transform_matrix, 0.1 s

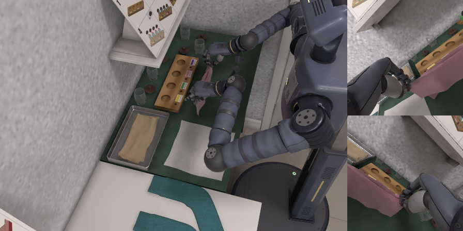R 439 -285 159, 31 -2 -95, 95 -6 31, 0, tips 15 38 124, 21 51 126, 4 55 125, -13 47 121, -28 49 109. L 464 -77 159, 30 -5 -95, -94 18 -30, 0, tips 15 -37 124, 21 -50 125, 4 -52 124, -13 -47 122, -28 -90 109. Base. Camera 320 950 1372, 15 -60 -79, -98 -18 -5
right matrix: 0.065 0.950 0.307 0.439 0.998 -0.061 -0.022 -0.285 -0.002 0.308 -0.952 0.159; gripper: 0.000; thumb: 0.015 0.038 0.124; index: 0.021 0.051 0.126; middle: 0.004 0.055 0.125; ring: -0.013 0.047 0.121; little: -0.028 0.049 0.109
left matrix: -0.185 -0.936 0.300 0.464 -0.983 0.178 -0.052 -0.077 -0.005 -0.304 -0.953 0.159; gripper: 0.000; thumb: 0.015 -0.037 0.124; index: 0.021 -0.050 0.125; middle: 0.004 -0.052 0.124; ring: -0.013 -0.047 0.122; little: -0.028 -0.090 0.109
base: 0.000 0.000 0.000

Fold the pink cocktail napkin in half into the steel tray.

right matrix: 0.065 0.949 0.307 0.440 0.998 -0.062 -0.022 -0.284 -0.002 0.308 -0.951 0.161; thumb: 0.016 0.046 0.121; index: 0.020 0.044 0.123; middle: 0.004 0.055 0.124; little: -0.028 0.050 0.109
left matrix: -0.185 -0.934 0.305 0.466 -0.983 0.176 -0.057 -0.076 0.000 -0.311 -0.950 0.161; thumb: 0.016 -0.045 0.121; index: 0.020 -0.043 0.123
